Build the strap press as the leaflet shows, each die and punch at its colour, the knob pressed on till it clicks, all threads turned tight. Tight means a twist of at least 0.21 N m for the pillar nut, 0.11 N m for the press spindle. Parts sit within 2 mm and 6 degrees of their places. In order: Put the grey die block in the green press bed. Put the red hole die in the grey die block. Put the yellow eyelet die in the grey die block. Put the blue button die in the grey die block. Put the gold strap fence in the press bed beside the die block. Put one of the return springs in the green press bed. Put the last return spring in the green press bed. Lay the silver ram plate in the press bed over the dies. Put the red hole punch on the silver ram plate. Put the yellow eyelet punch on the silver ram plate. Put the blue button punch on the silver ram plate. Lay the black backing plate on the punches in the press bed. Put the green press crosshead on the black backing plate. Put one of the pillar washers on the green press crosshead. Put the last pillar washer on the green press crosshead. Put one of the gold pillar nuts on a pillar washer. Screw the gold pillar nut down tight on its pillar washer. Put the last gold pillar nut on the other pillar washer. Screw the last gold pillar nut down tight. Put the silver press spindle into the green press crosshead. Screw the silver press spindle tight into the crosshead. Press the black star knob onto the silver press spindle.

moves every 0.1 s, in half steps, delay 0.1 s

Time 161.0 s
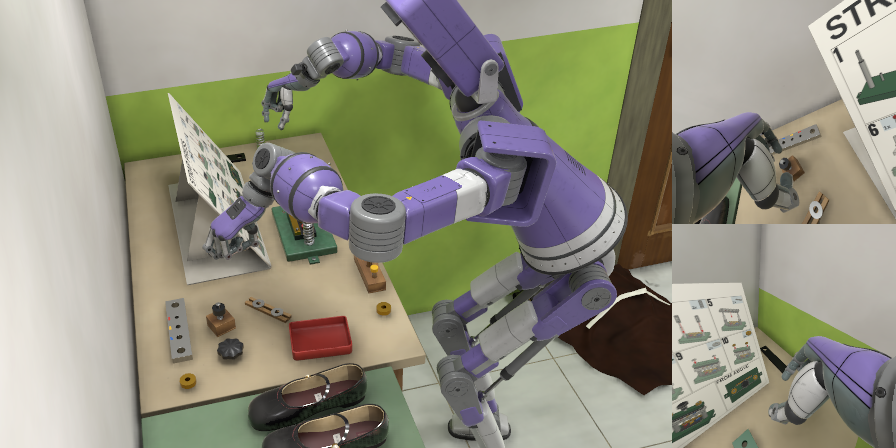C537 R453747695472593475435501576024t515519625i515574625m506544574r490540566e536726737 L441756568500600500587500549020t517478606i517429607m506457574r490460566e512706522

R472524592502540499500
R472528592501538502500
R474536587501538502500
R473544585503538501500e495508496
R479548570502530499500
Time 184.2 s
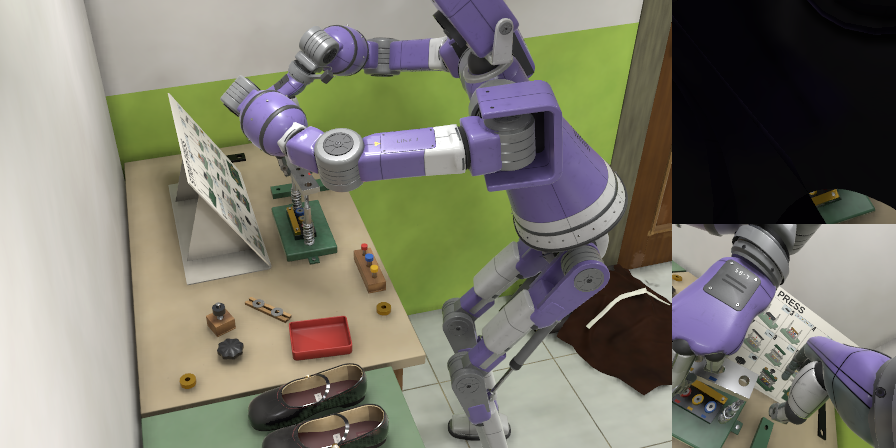C537 R461735658500600500403500476024t515520625i515574626m506543574r490540566e523719720 L472743629500600500406500466035t514478624i524429625m506428625r490457556e497702574

L502506512500510500500e499490523
L500498504e499496507
Le498496501
hold
hold
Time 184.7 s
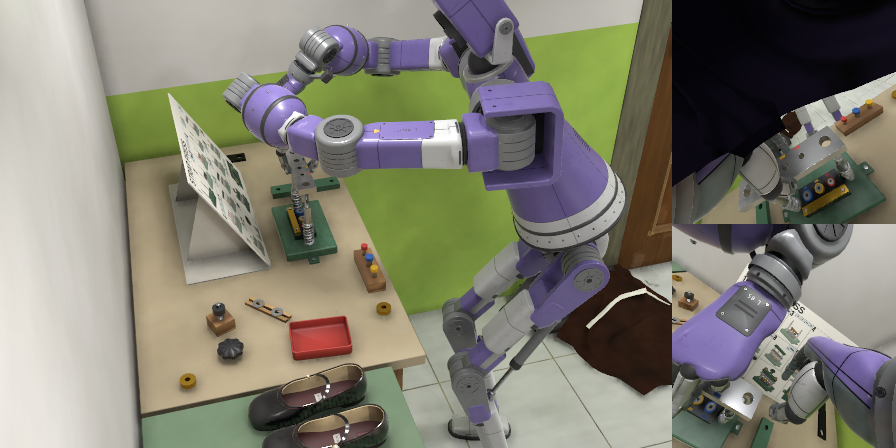C537 R461735658500600500403500476024t515520625i515574626m506543574r490540566e523719720 L472745633500600500403500475035t515478624i524429625m506428625r490457556e497699580

hold
hold
L500500496499500503500
L501504493
L500508496499500503500
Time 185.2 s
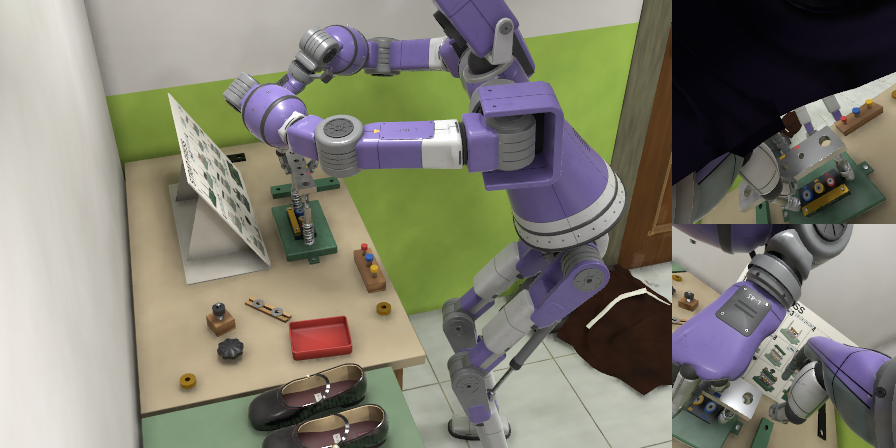C537 R461735658500600500403500476024t515520625i515574626m506543574r490540566e523719720 L472745633500600500403500475035t515478624i524429625m506428625r490457556e497700579

L502512499
L501522502
L500532500
L500536500
L500532500
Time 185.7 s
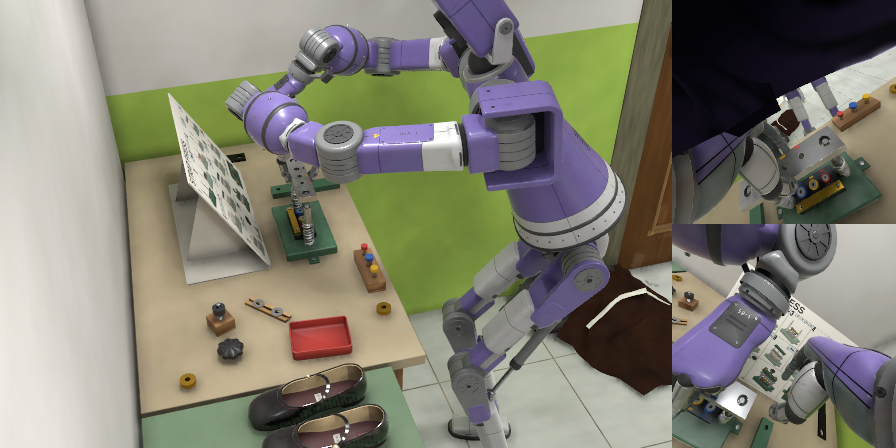C537 R461735658500600500403500476024t515520625i515574626m506543574r490540566e523719720 L472752632499600499403498475035t515478624i524429625m506428625r490457556e498704578

L500518500
L500504500
L502498499
hold
L503498501
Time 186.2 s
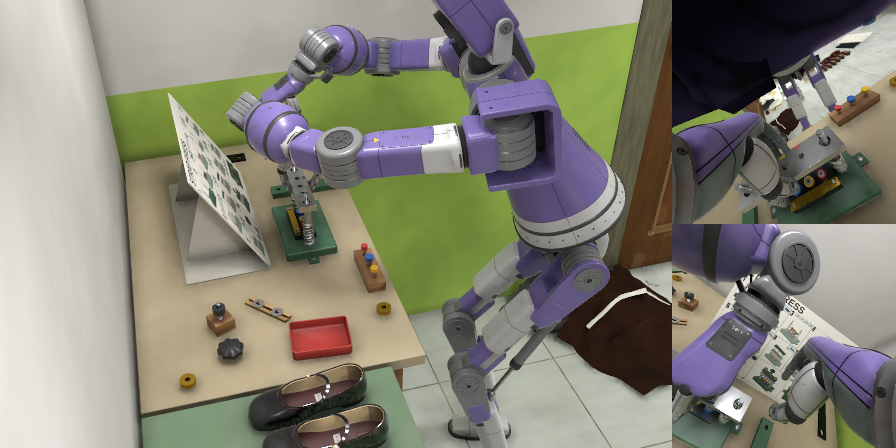C537 R461735658500600500403500476024t515520625i515574626m506543574r490540566e523719720 L472757632498600499403498475035t515478624i524429625m506428625r490457556e498706579

hold
L501498502
L499496503
L498498501
L500498500
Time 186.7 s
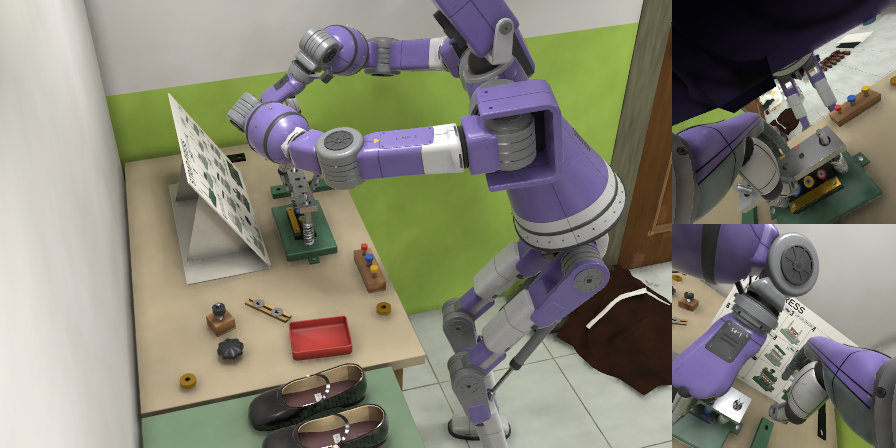C537 R461735658500600500403500476024t515520625i515574626m506543574r490540566e523719720 L472757632499600499403498475035t515478624i524429625m506428625r490457556e498706579

hold
hold
L500496500
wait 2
L500510500
L500526500
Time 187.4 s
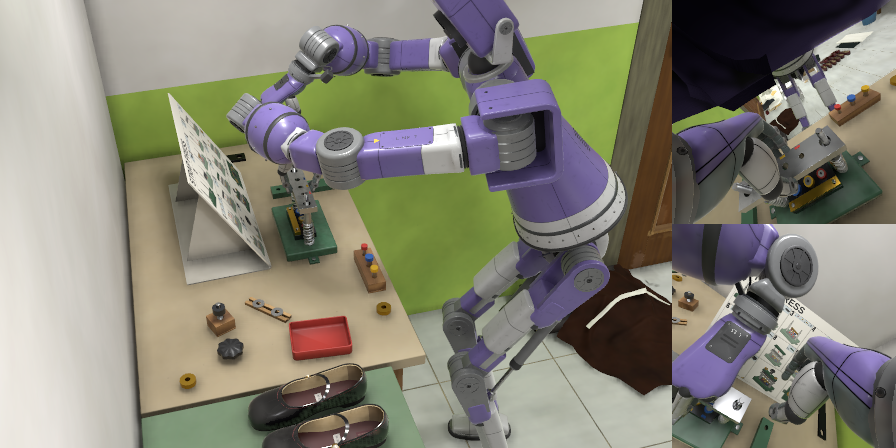C537 R461735658500600500403500476024t515520625i515574626m506543574r490540566e523719720 L472757632498600499403498475035t515478624i524429625m506428625r490457556e498707579

L500532500
L500530500e503510505
L502522499e499506503
L502514499e498504501
L500504500
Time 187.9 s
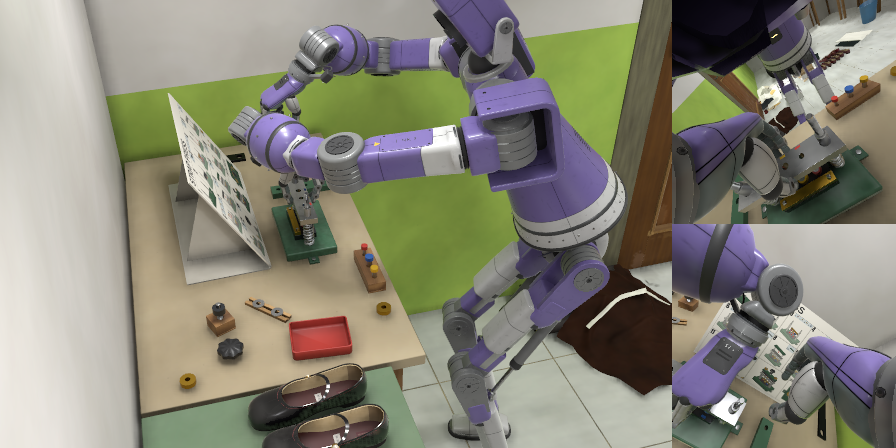C537 R461736658500600500403500476024t515520625i515574626m506543574r490540566e523719720 L472766632499600499403499475035t515478624i524429625m506428625r490457556e499710580

hold
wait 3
Rt500499500i500501500
Rt500493501i499509501
Rt500481501i499520500
Rt500474500i500526499
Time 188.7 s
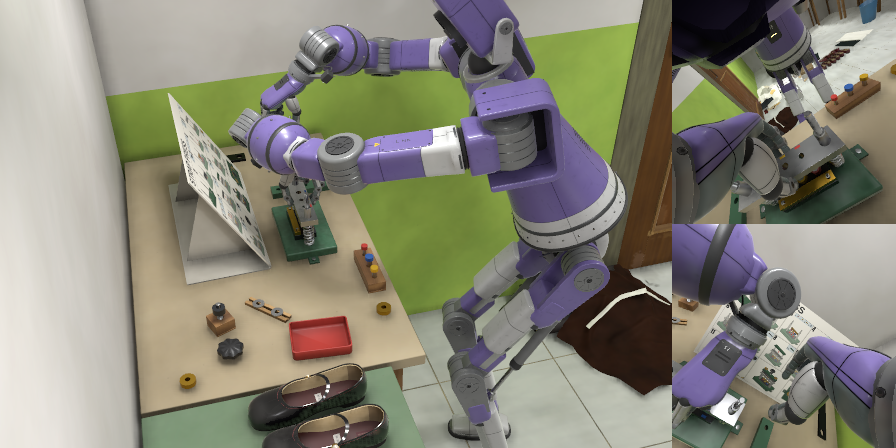C537 R461735658500600500403500476036t515512626i515584627m506543574r490540566e523719720 L472766632499600499403498475035t515478624i524429625m506428625r490457556e499710580

Rt500475497i500521497
Rt500485497i501512497
hold
hold
hold
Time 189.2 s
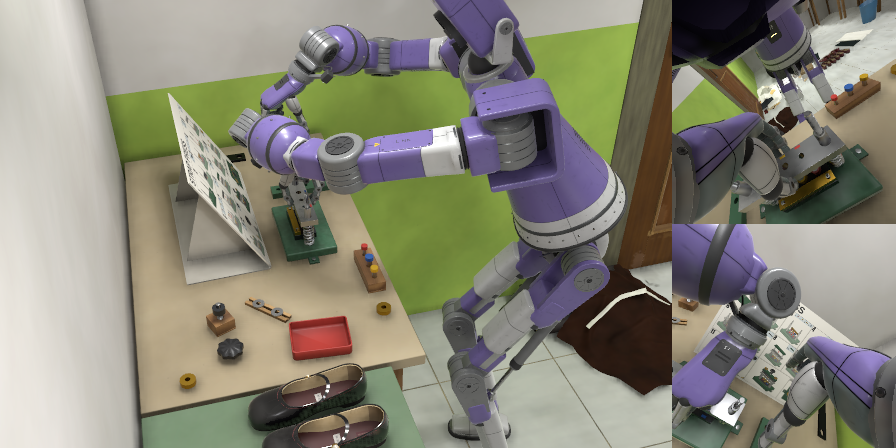C537 R461735658500600500403500476069t515488623i515601625m506543574r490540566e523719720 L472766632499600499403498475035t515478624i524429625m506428625r490457556e499710580

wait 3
Lt503476494
L500502500t501488498i499506499m500506499
Lt500501500i500499500m500500501
L500500500m500499500
Lt500501500i500498500m500498500
Lt500501500i500498500m500498499
Lt500503500i500497500m500497500
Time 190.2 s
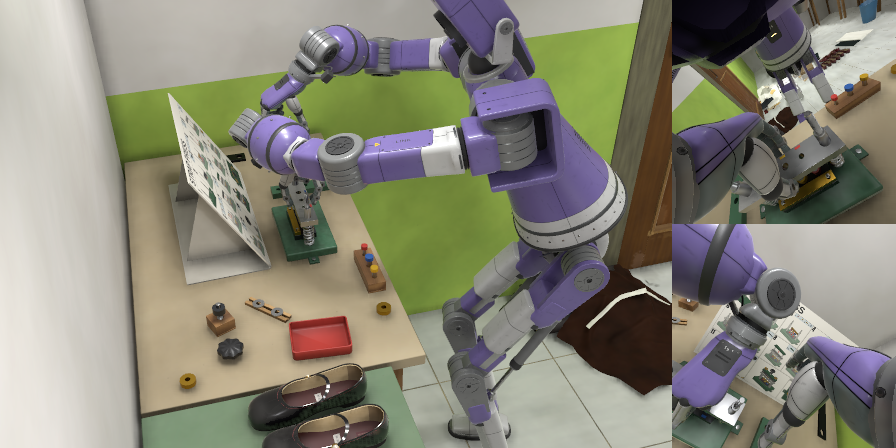C537 R461735658500600500403500476069t515488623i515601625m506543574r490540566e523719720 L472766632498600499403498475040t515481624i524426625m506426626r490457556e499710580

Lt500508500i500492500m500492500r500502504
Lt500506500i500494500m500494500r500501505
Lr500501505
Lr500501506
hold
